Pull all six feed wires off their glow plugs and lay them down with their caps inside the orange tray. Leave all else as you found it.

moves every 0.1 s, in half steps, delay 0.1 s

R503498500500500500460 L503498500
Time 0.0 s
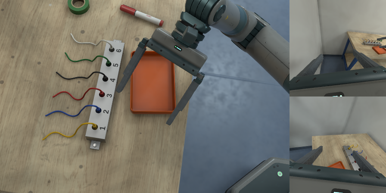C568 R509709331452559435416490553128e588736401 L555681195418550528516473595128e675597151

R495500516501506498460
R485504544501518496460
R475508574502528491460
R467510595501536488460
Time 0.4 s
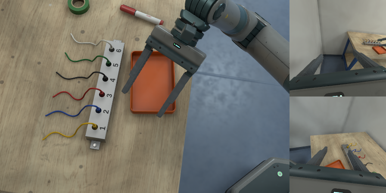C568 R507710337449560438420492559088e589736401 L555681195418550528516473595128e675597151

R463512607502542487460
R461512610502544487460
R462512611502544487478
R462514611502544487500
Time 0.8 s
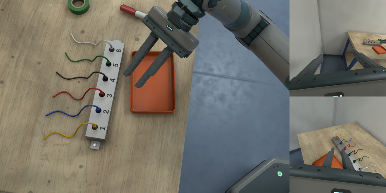C568 R501712354441564451435497576026e591735403 L555681195418550528516473595128e675597151

R465512608504542488500
R467512602504540488500
R475508578504532491500
R487504548
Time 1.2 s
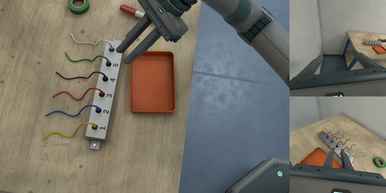C568 R495715370437569465452500588026e592732404 L555681195418550528516473595128e675597151

hold
hold
R502496501
hold
hold
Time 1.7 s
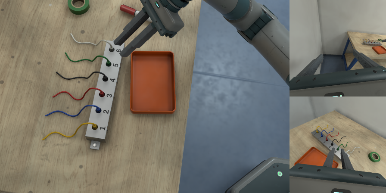C568 R494715373436570469456500590026e592731405 L555681195418550528516473595128e675597151

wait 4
R504496498
hold
hold
hold
R484520491
R463546483e501508496
R448564476
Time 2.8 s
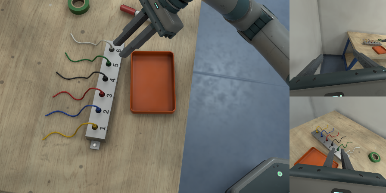C568 R491719371436570469456500590026e592732404 L556681195418550528516473595128e675597151

R448562476
R466544482
R483522490
hold
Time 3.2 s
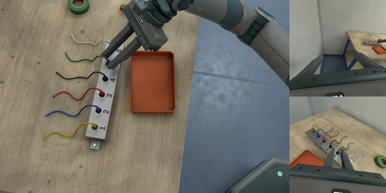C568 R485726369436570469456500590026e591733403 L555681195418550528516473595128e675597151

hold
hold
hold
R503498500500500500474
hold
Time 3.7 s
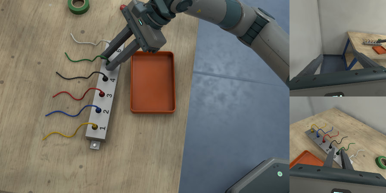C568 R485726369436570469456500590020e591734403 L555681195418550528516473595128e675597151

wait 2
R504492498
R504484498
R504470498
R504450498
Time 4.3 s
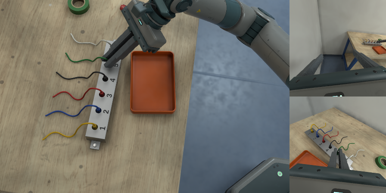C568 R485726369436571469456500590009e591733403 L555681195418550528516473595128e675597151

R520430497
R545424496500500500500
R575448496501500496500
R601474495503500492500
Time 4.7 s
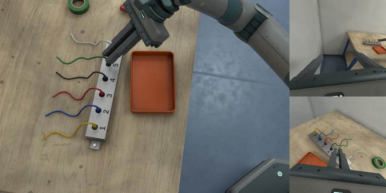C568 R488716368436571469456500590000e589729405 L556681195418550528516473595128e675597151

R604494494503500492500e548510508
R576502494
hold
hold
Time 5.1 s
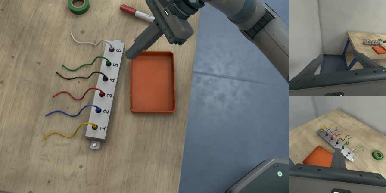C568 R502715368438573470456500590000e595731406 L556681195418550528516473595128e675597151

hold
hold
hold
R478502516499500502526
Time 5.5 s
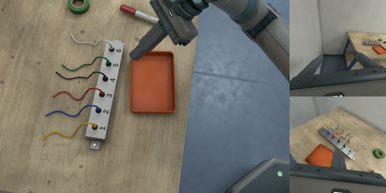C568 R503715367439573470456500590000e595731406 L555681195418550528516473595128e675597151

R453510530499500504500
R425532527497500508500
R413550513497500508500
R419560495
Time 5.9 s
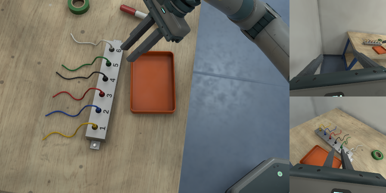C568 R495718371438572469456500590026e593732405 L555681195418550528516473595128e675597151

R436554485
R462538484
hold
hold
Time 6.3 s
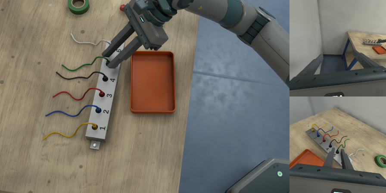C568 R485727369437571468456500590026e591733403 L555681195418550528516473595128e675597151

hold
hold
R503498500499500502474
hold
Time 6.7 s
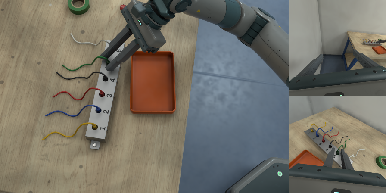C568 R485727369436570469456500590020e591734403 L555681195418550528516473595128e675597151

R503496500
hold
hold
R503488500
R503478500
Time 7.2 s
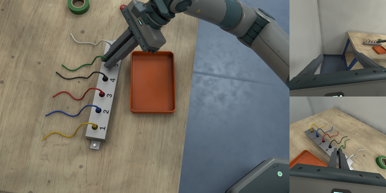C568 R485727369436570468456500590009e592734403 L555681195418550528516473595128e675597151

R503458500
R508440499
R530438497501500498500
R558444496502500497500
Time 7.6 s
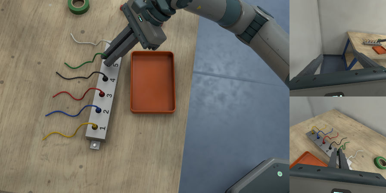C568 R485721369436570468456500590009e589731404 L556681195418550528516473595128e675597151

R589464494504500495500
R613486492505500494500e551510508
R626506491504500491500e583504516
R632518490503498490500e595506516
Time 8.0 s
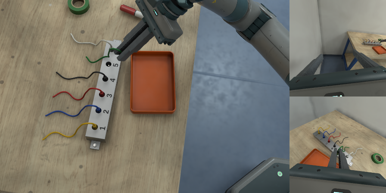C568 R499716368437572470456499590009e596731406 L555681195418550528516473595128e675597151

R623536492503498490500
R608556492503498490500
R575572493
R544574495502500494500
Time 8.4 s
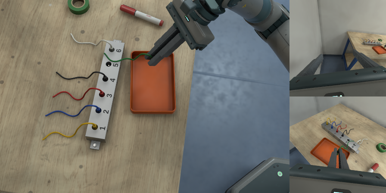C568 R517722367441575471456500590009e610736405 L556681195418550528516473595128e675597151

R521554498
R508528499501500498500
hold
hold
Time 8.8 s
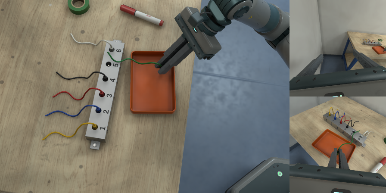C568 R521731366443577472456500590009e615740403 L555681195418550528516473595128e675597151

R503498500
hold
R503498500500500500517 L503498500
hold
hold
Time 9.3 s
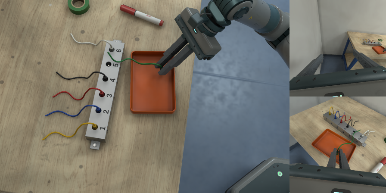C568 R521731366443577472456500590026e615740403 L555681195418550528516473595128e675597151

hold
R515492506
R537484517
R540460520
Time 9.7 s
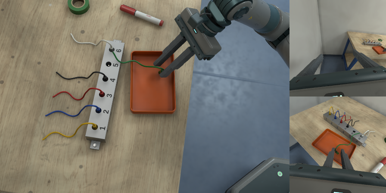C568 R521730367443577472456500590026e616740403 L555681195418550528516473595128e675597151

R524430515499500502500
R484416501499500504500
R438428489498500506500
R404452479497500508500
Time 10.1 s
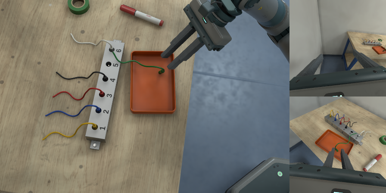C568 R524720369442576471456500590026e611734406 L556681195418550528516473595128e675597151

R383474476497500508500
R377490474496500509500
R377500474496500509500e430474500
R381516472e441480499
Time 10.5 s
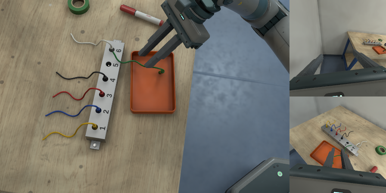C568 R505717365439573470455500590026e598729407 L555681195418550528516473595128e675597151

R389536468497500508500
R405552467
R427556468
R451544476
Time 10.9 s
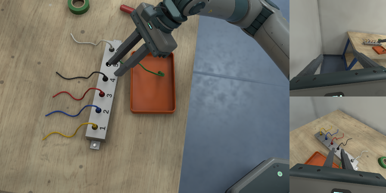C568 R487722360437571468455501589026e591727407 L555681195418550528516473595128e675597151

R475526487
R492512494
hold
hold
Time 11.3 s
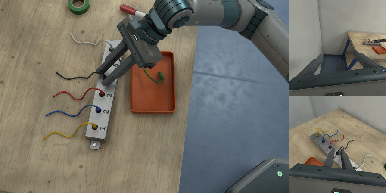C568 R483727358437571468455500590026e590728406 L555681195418550528516473595128e675597151

hold
hold
hold
hold
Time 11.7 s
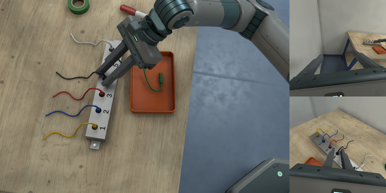C568 R482727358437571468455500590026e590728406 L555681195418550528516473595128e675597151

hold
hold
R503498500500500500474
hold
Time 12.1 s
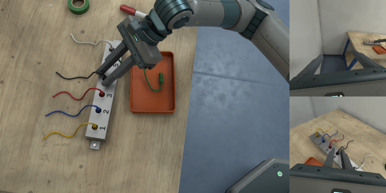C568 R483727358437571468455500590026e590728406 L555681195418550528516473595128e675597151

hold
hold
R503496500
R503492500
R503482500
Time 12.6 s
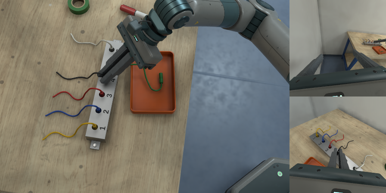C568 R482727358437571468456500590009e590728406 L555681195418550528516473595128e675597151

R503466500
R503444500
R523426499
R553428499503502500500
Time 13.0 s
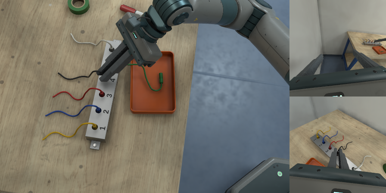C568 R483721358437571468455500590009e587725406 L555681195418550528516473595128e675597151

R586454499504500495500
R610478499503500492500e541508508
R627498500504500491500
R636508498506500489500
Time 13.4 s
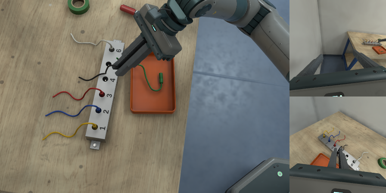C568 R498715358438573470456500590009e592726407 L555681195418550528516473595128e675597151

R631522497506500489500
R621544498504498488500
R594564500503498490500
R562576501
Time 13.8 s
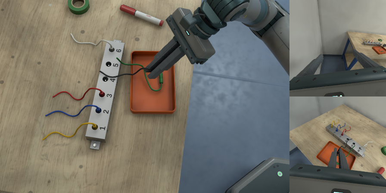C568 R517721357442576472456500590009e604732407 L555681195418550528516473595128e675597151

R533564499
R514540498
R506516499501500498500
hold
